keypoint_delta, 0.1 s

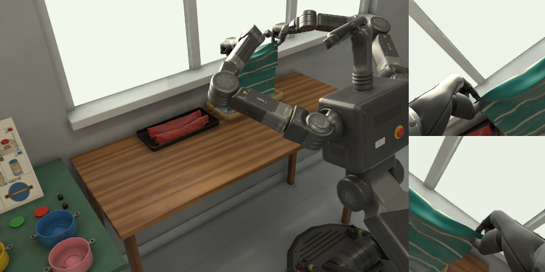R 286 650 1722, -21 93 31, -53 -37 77, 0, tips 15 41 123, 16 55 124, 7 45 63, -11 43 56, -22 42 51. L 70 650 1583, -21 93 30, 53 37 -77, 0, tips 16 -40 123, 16 -55 124, 7 -45 63, -10 -43 56, -22 -42 51. Base. Camera 937, -3 55 83, 100 6 0

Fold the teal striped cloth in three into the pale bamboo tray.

R502500498503503496498499503t501509497i501490496m500500500r500500500l501500501 L502500497502502497497498504t501491497i501507497m500500500r500500500l501500501 B500500500
